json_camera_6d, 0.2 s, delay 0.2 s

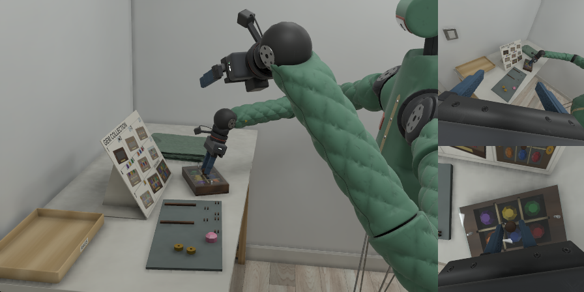R -51 90 2000, -36 91 19, -30 -31 90, 33. L 25 -137 1056, -42 13 90, 89 -14 44, 110. Base. Camera 758, 3 -95 -30
{"right": {"position": [-0.051, 0.090, 2.000], "rotation": [-0.884, -0.266, -0.384, -0.300, -0.306, 0.904], "gripper": 0.033}, "left": {"position": [0.025, -0.137, 1.056], "rotation": [-0.181, -0.982, 0.062, 0.890, -0.136, 0.436], "gripper": 0.110}, "base": [0.000, 0.000, 0.000]}

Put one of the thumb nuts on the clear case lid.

{"right": {"position": [-0.051, 0.084, 1.996], "rotation": [-0.880, -0.259, -0.398, -0.317, -0.305, 0.898], "gripper": 0.036}, "left": {"position": [0.025, -0.137, 1.056], "rotation": [-0.180, -0.982, 0.062, 0.890, -0.136, 0.436], "gripper": 0.110}, "base": [0.000, 0.000, 0.000]}
